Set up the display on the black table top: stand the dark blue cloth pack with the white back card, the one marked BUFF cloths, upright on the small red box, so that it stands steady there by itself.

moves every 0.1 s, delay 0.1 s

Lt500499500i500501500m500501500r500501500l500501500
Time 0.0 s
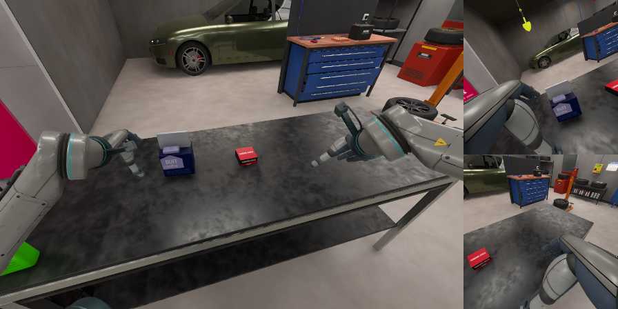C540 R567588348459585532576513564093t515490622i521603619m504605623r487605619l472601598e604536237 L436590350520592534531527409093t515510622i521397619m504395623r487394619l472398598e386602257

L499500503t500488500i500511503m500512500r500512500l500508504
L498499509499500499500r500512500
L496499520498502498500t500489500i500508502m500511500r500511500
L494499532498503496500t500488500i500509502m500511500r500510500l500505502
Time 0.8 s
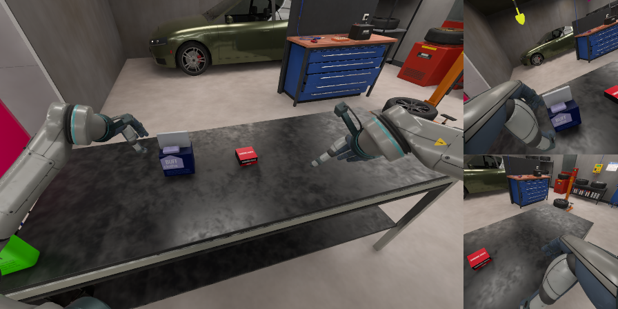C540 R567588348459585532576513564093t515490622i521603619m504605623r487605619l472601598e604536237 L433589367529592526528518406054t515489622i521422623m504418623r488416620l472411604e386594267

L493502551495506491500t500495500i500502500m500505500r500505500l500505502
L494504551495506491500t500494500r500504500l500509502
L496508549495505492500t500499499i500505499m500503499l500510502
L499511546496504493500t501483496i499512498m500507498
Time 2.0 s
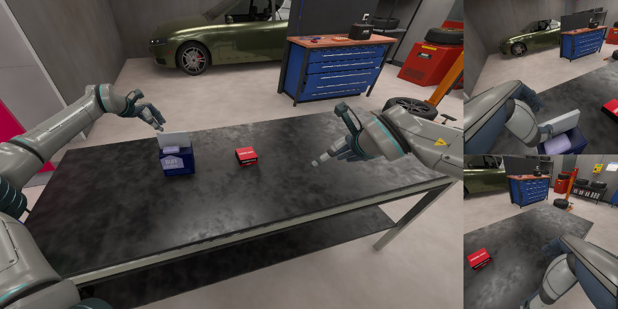C540 R567588348459585532576513564093t515490622i521603619m504605623r487605619l472601598e604536237 L432600407550586508516500401037t515478622i521427623m504427623r488426620l472424607e398566294

L501501500t500498500i500502500m500501500r500503500l500503500
L503506500t500489500i500507500m500511500r500506500l500509501
L506512500r500506500
L511521501t500495500i500507500m500505500r500506500l500507500
L515528502i500503500m500501500r500506500l500503500
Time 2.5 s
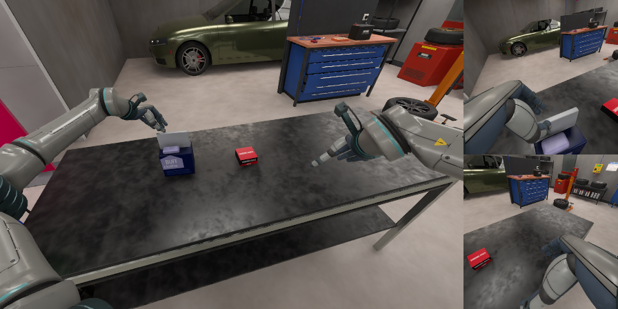C540 R567588348459585532576513564093t515490622i521603619m504605623r487605619l472601598e604536237 L434603407550586508516500401020t515469622i521433623m504436623r488432620l472432608e398566294

L516529503t501494498i500506499m500502499l500502500
L514525503t500498500i500502500m500502500
L510518501t501492497i500506499m500503499
L506510500t500502500i500499500m500499500
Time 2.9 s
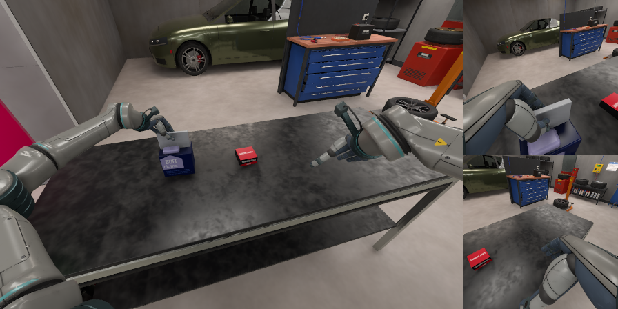C541 R567588348459585532576513564093t515490622i521603619m504605623r487605619l472601598e604536237 L440615408550586508516500401014t515467621i521438623m504437623r488437620l472435608e399567296

L503504500t500501501m500500501
Lt499503502m500499501
hold
Lt500495500i500505499m500506500r500506500l500508499
Lt500494500l500510499
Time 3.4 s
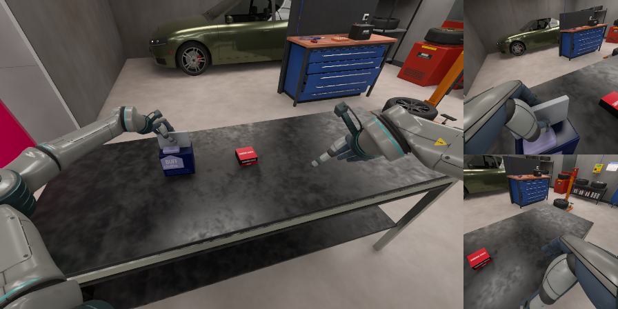C540 R567588348459585532576513564093t515490622i521603619m504605623r487605619l472601598e604536237 L442616408550586508516500401015t515467622i521437623m504437623r488437620l472435608e400568296

Lm500506500r500507499l500508499
Lt500500499i501500500m500501499r500503499
Lt501489495i500503499m500503498l501497500
Lt502480491i500508498m500505497r500502499l501497500
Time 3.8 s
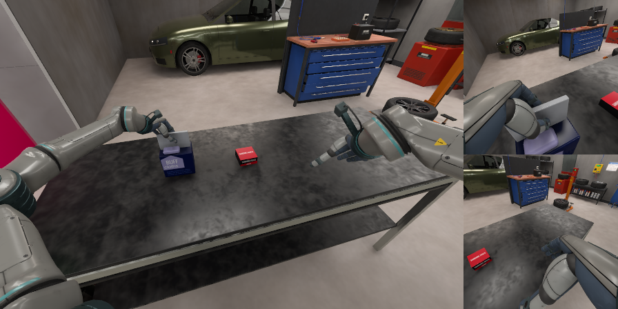C540 R567588348459585532576513564093t515490622i521603619m504605623r487605619l472601598e604536237 L442616408550586508516500401009t515465623i521441622m504442624r487443620l472444607e400568296

Lt503474488i499513496m500508497
Lr500503499l500498500
Li499514496m501509497l500498500
Lr501503499l500498500
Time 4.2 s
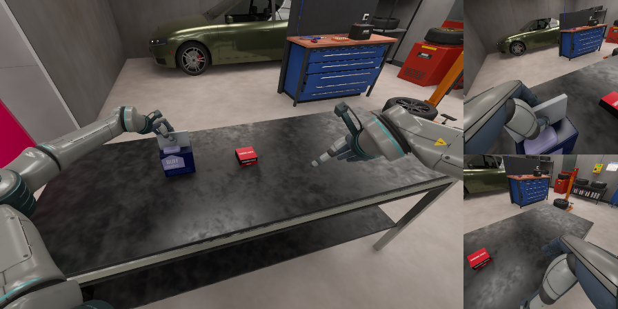C541 R567588348459585532576513564093t515490622i521603619m504605623r487605619l472601598e604536237 L442616408550586508516500401005t515462621i521441622m503442623r487443619l473441607e400568296

Ll500498500
L500499500l500498500
L500495500
L503488501l500498500
L511479502
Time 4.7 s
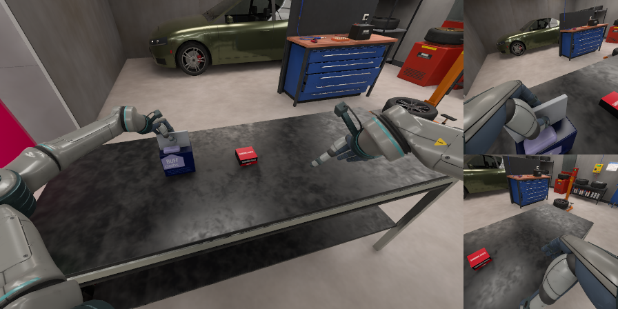C541 R567588348459585532576513564093t515490622i521603619m504605623r487605619l472601598e604536237 L442616408550586508516500401004t515462621i521443622m504444623r488444619l473438607e400568296

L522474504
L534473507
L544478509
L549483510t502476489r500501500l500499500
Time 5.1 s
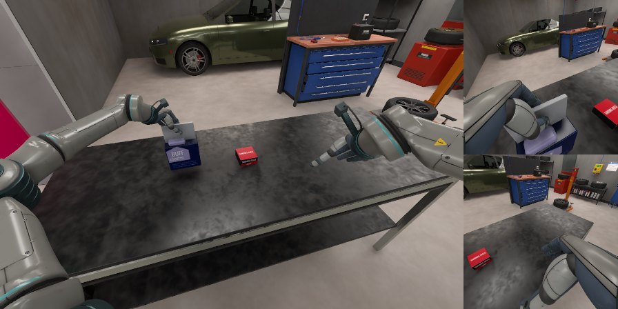C540 R567588348459585532576513564093t515490622i521603619m504605623r487605619l472601598e604536237 L450606410550586508516500401004t515462621i521443622m504444623r488444619l473436607e404563299

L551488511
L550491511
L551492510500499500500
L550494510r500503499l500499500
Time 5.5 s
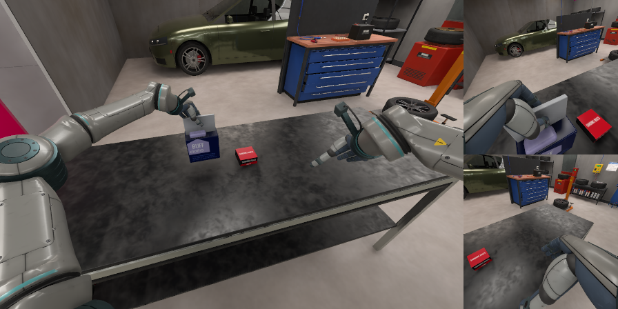C541 R567588348459585532576513564093t515490622i521603619m504605623r487605619l472601598e604536237 L472601415550586508516500401004t515462622i521443622m504443623r488444620l473436607e416557307

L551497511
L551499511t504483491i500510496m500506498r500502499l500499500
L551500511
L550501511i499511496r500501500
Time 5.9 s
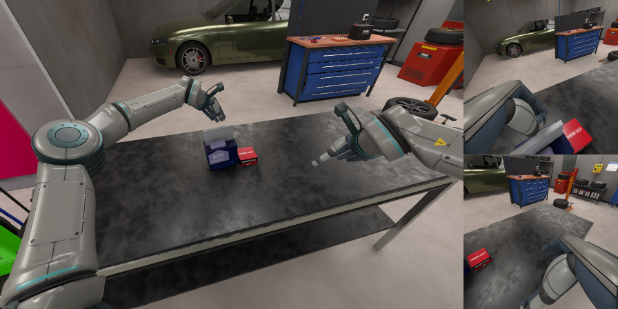C540 R567588348459585532576513564093t515490622i521603619m504605623r487605619l472601598e604536237 L493599420550586508517500401000t514453619i521446621m504448622r488447619l473435607e432555315

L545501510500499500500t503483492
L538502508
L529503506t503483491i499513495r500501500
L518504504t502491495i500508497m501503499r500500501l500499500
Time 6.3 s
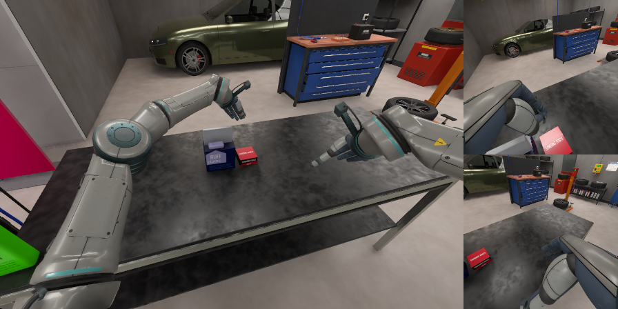C540 R567588348459585532576513564093t515490622i521603619m504605623r487605619l472601598e603536237 L513599424549587508517500402000t515452619i520445621m504449622r488448619l473434607e451558319

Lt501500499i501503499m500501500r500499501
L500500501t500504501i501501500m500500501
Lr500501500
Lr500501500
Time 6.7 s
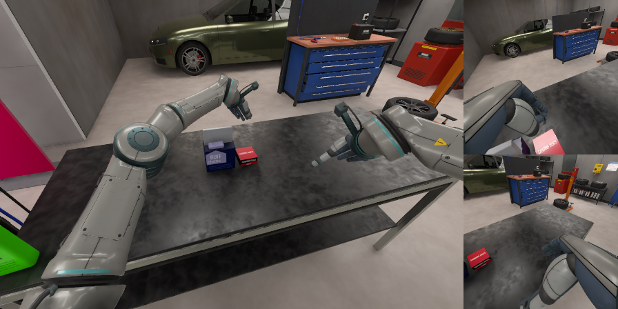C541 R567588348459585532576513564093t515490622i521603619m504605623r487605619l472601598e604536237 L518600425549587509518500402000t515454619i521445621m504449622r488447619l473434607e457560319

Lm500500499
L497499499t500503501i500499500m500497500r500497500l499498501
L492498498t499512502i500491502m500489501r499489501l500497500
L482496496t499520502i501483502m500484501r500484501l500495500
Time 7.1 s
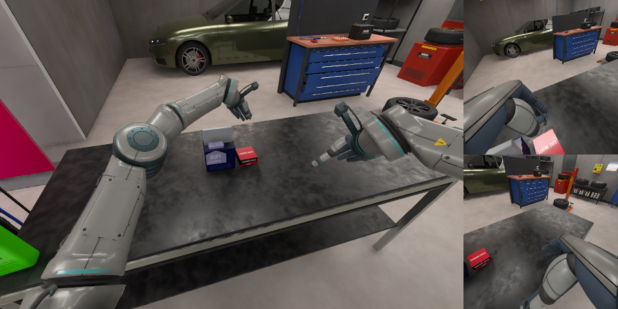C541 R567588348459585532576513564093t515490622i521603619m504605623r487605619l472601598e604536237 L517600425549587509518500402000t515456620i521444621m504448622r488447619l473433608e456559319

L472493493500499500500t500520501i500483501m500483500r500482500l500493500
L464492490500499499500i500490500m500487499r500490499l500494500
L458491489500499499500r500493499
L455492488t501501500i499500499
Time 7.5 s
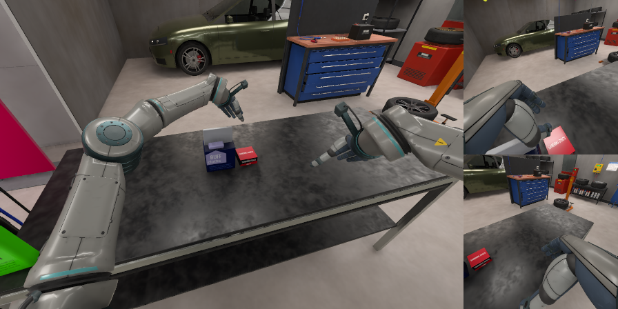C541 R567588348458585532576513564093t515490622i521603619m504605623r487605619l472601598e604536237 L509598423549586509519500402031t514475622i522428624m504431623r488430620l473427608e444555317

L454493488500499500500
L456495488500499500500
L458498488500499499500
L465504490
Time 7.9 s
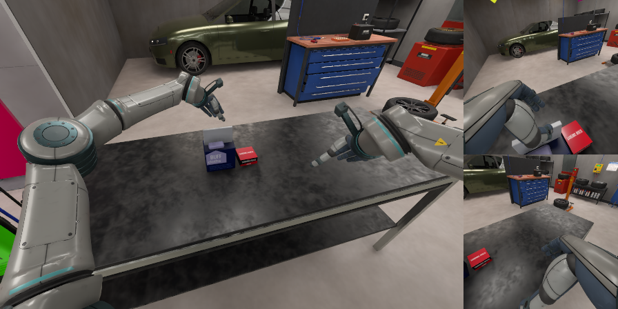C540 R567588348458585532576513564093t515490622i521603619m504605623r487605619l472601598e604536237 L487595417550586511520500402037t515478622i521427623m504426623r487426619l473424608e426553311

L475511493
L487513497
L497511500
L502506501
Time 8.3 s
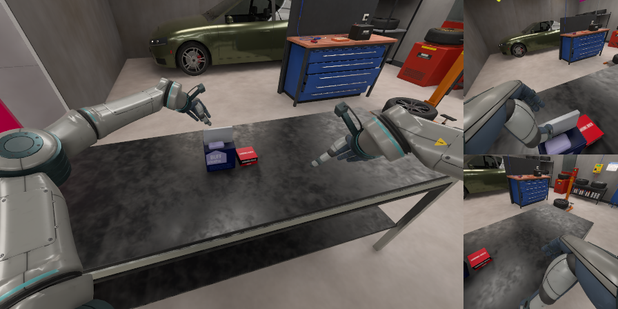C540 R567588348459585532576513564093t515490622i521603619m504605623r487605619l472601598e604536237 L476598414551585511521500402036t515478622i521427623m504426623r487426619l473424608e417555307

L502502500
hold
L500500500
Lt500499500r500501500l500501500
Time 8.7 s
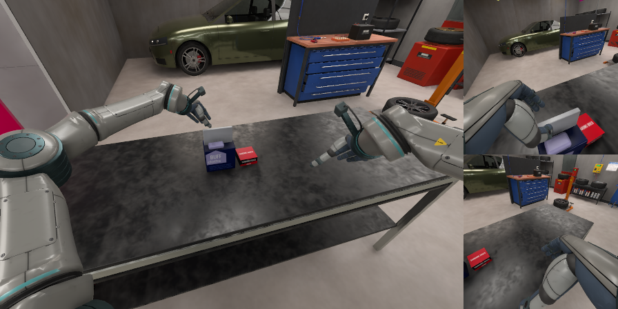C540 R567588348459585532576513564093t515490622i521603619m504605623r487605619l472601598e604536237 L476600414551585511521500402036t515478622i521427623m504426623r487426619l473424608e416556307

L503504501t500489500i500510500m500511500r500511500l500511500
L506509501t500493499i500502500m500501500r500505500l500505500
L511517502t500496500i500504500m500504500r500504500l500505500
L516526503t500497500i500505499m500505500r500504500l500503500
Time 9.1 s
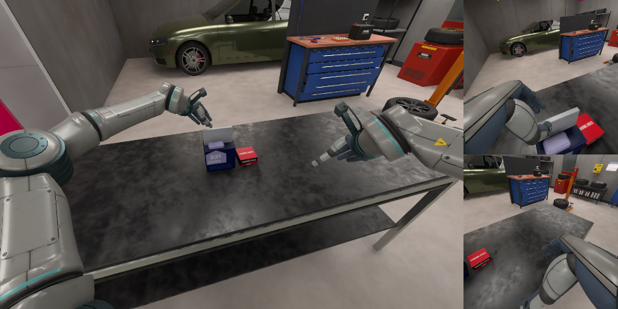C540 R567588348459585532576513564093t515490622i521603619m504605623r487605619l472601598e604536237 L478601414551585511521500402024t515471622i521433623m504432623r487433619l473432608e417556308

L517528504t500498501i500506500m500505500l500504500
L515526504t500497500m500505500
L512519503t500493498i500503499m500502499
L508513501t501484494i500508498m500505498
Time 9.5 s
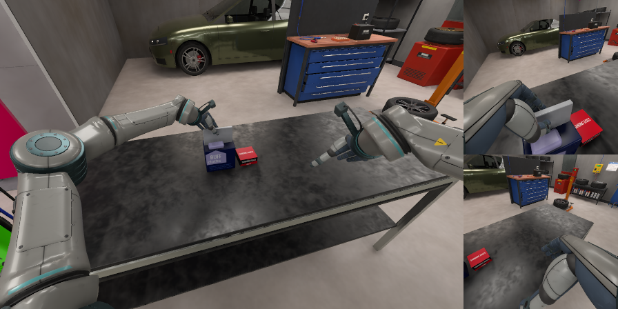C541 R567588348459585532576513564093t515490622i521603619m504605623r487605619l472601598e604536237 L484612416551586511520500402018t515469622i521437623m504436623r487436619l473435608e422558311

L504506500t500495499i500503500m500501500
Lt501491497i500506499m500502500r500505500l500505500
Lt502485494i499512497m501505499
L500502501t502484493m501505498
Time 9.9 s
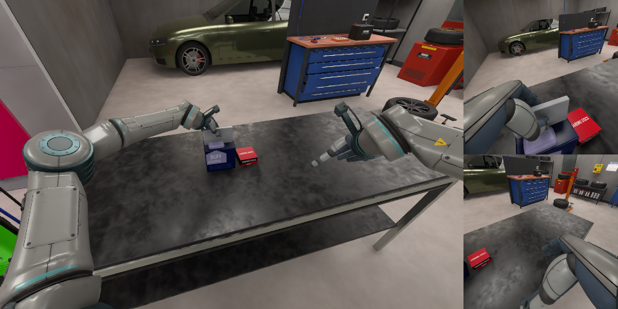C540 R567588348459585532576513564093t515490622i521603619m504605623r487605619l472601598e604536237 L487616416551585511521500402008t516462620i521439622m504438622r487438620l473436608e424559313

Lt502483492m500505498r501504499
Lt502480491i500513496m500506498r501504499l500503500
hold
Lr500503499
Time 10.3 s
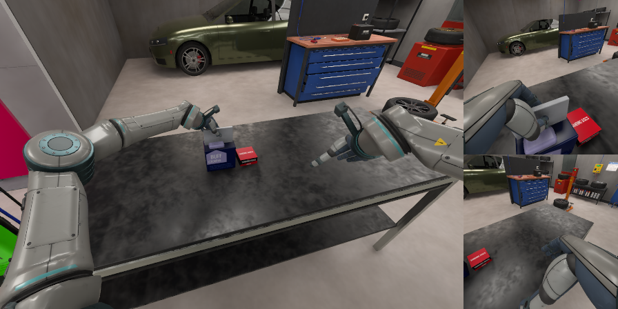C540 R567588348459585532576513564093t515490622i521603619m504605623r487605619l472601598e604536237 L487616416551585511521500402005t516461620i520441622m504440622r488441620l473440608e424559313

hold
hold
L500497500
L499490500
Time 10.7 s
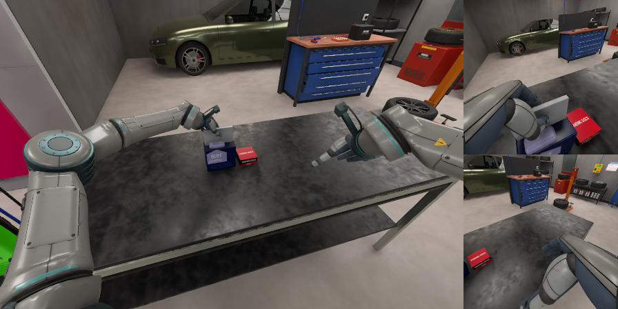C540 R567588348459585532576513564093t515490622i521603619m504605623r487605619l472601598e604536237 L487616416551585511520500402005t516461620i521441622m504441622r488442619l473442608e424559313

L500478501
L502467501500499500500
L511460502
L522462505
